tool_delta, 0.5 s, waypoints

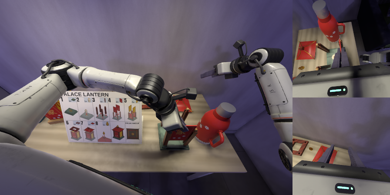R 371 321 505, -9 71 70, 99 0 13, 60. L 158 376 196, 57 82 0, 0 0 -100, 3. Base. Camera 585, 0 71 70, 100 0 0

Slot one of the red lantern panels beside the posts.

R500500500 L475500537500500500497 B500500500
